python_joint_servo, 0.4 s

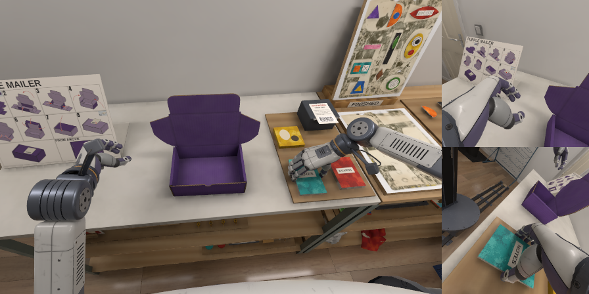R joints 44 65 -68 85 113 -62 -88, 458 -341 873, 0 0 -100, 0 100 0, 85, tips 16 -3 124, 21 97 125, 4 97 125, -13 97 122, -28 93 108. L joints -6 11 1 139 1 -74 63, 487 231 1041, 53 -42 -73, -72 -68 -13, 30, tips 15 -24 124, 24 -69 126, 6 -69 125, -10 -40 67, -21 -39 60. Torso joints 797. Base. Head -6 52. Camera 125 -7 1501, 61 -6 -79, -10 -100 0
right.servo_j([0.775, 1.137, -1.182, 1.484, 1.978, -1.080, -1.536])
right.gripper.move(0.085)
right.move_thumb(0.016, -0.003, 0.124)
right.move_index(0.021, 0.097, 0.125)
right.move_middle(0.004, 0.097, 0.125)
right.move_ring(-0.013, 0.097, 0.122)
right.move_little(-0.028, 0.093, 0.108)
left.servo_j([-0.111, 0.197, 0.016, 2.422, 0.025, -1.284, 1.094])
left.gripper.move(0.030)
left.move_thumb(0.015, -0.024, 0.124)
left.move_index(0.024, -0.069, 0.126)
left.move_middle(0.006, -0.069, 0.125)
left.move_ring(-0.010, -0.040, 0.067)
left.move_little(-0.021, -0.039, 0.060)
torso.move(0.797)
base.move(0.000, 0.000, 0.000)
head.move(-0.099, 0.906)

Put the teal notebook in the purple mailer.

right.servo_j([0.808, 1.176, -1.159, 1.546, 1.976, -1.118, -1.480])
right.gripper.move(0.070)
right.move_thumb(0.015, 0.021, 0.125)
right.move_index(0.021, 0.084, 0.126)
right.move_middle(0.004, 0.090, 0.125)
right.move_ring(-0.013, 0.094, 0.122)
right.move_little(-0.028, 0.092, 0.108)
left.servo_j([-0.112, 0.198, 0.018, 2.423, 0.027, -1.283, 1.094])
left.move_ring(-0.010, -0.041, 0.066)
